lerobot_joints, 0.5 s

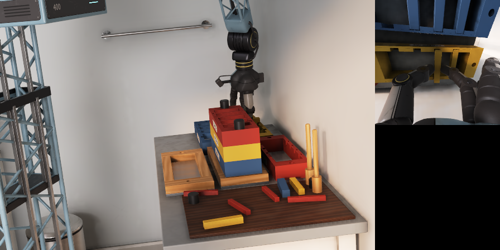R joints -24 75 24 91 -49 20 -38, 536 483 71, -6 13 -99, -42 89 14, 13, tips 0 -19 176, 30 114 166, 0 17 178, -30 115 165. Torso joints 818. Base. Camera 1041 -1423 537, -35 91 -24, 94 33 -9
{"j1.pos": -24.4, "j2.pos": 75.4, "j3.pos": 23.8, "j4.pos": 91.2, "j5.pos": -48.9, "j6.pos": 20.0, "j7.pos": -37.8, "grip.pos": 8, "thumb_x.pos": 0.0, "thumb_y.pos": -19.1, "thumb_z.pos": 175.8, "index_x.pos": 30.3, "index_y.pos": 114.5, "index_z.pos": 165.6, "middle_x.pos": 0.0, "middle_y.pos": 16.7, "middle_z.pos": 178.1, "ring_x.pos": -30.3, "ring_y.pos": 114.8, "ring_z.pos": 164.7, "t1.pos": 818.4, "forward.pos": 0.0, "left.pos": 0.0, "turn_left.pos": 0.0}

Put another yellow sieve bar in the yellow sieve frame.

{"j1.pos": -26.5, "j2.pos": 75.4, "j3.pos": 22.0, "j4.pos": 90.7, "j5.pos": -49.1, "j6.pos": 20.0, "j7.pos": -36.2, "grip.pos": 0, "thumb_x.pos": 0.0, "thumb_y.pos": -16.4, "thumb_z.pos": 174.9, "index_x.pos": 30.3, "index_y.pos": 119.0, "index_z.pos": 161.7, "middle_x.pos": 0.0, "middle_y.pos": 13.0, "middle_z.pos": 177.0, "ring_x.pos": -30.3, "ring_y.pos": 114.5, "ring_z.pos": 164.9, "t1.pos": 818.4, "forward.pos": 0.1, "left.pos": 0.0, "turn_left.pos": 0.0}
